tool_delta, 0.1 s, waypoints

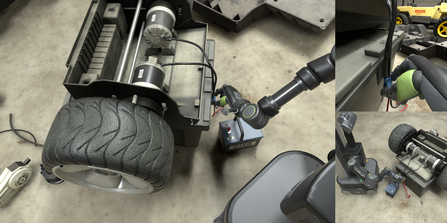R 94 888 526, -62 76 21, 16 -13 98, 9, tips 18 32 114, 21 63 112, 7 51 61, -12 48 55, -26 45 51. Camera 1119, -9 88 47, 99 10 0

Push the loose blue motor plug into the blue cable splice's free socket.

R503500497501500501491t503523491i500484495m500500500r500500500l500500500
